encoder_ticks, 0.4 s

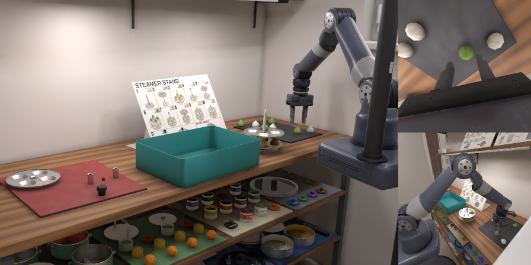R joints 13 56 70 1 54 0, 584 -119 69, 0 1 -100, -24 -97 -1, 46. Torso joints 533. Base. Camera -970 1285 543, 84 -48 -26, -49 -87 3
2196,2685,2849,2056,2661,2052,46,533,0,0,2048

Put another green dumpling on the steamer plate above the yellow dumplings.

2201,2694,2843,2053,2657,2049,46,534,0,0,2048
